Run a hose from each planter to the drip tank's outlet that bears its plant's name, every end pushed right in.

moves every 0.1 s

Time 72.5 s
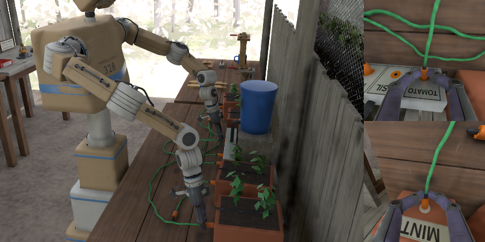C525 R516694462521596480515517597001t500494644i500511645e459592476 L548694613529595486513510599007t500512646i500488646e496599657

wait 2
R519493500
R519492500
R519492501
hold
R519493501
R519495500
hold
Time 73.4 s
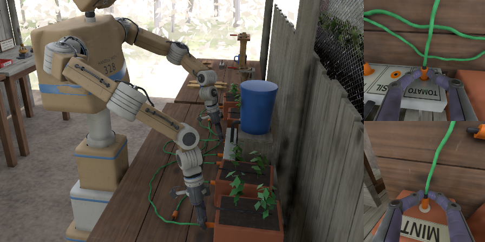C525 R517693462521596480515517597001t500494644i500511645e460592476 L548694613529595486513510599007t500512645i500488646e496599657

R515495499
hold
R515495500
hold
hold
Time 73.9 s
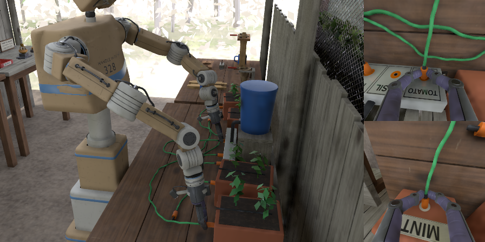C525 R517693462521596480515517597001t500494644i500511645e460592476 L548694613529595486513510599006t500511645i500488646e496599657

R501496501
R487497502
R477500503 Lt500468479
R471501504
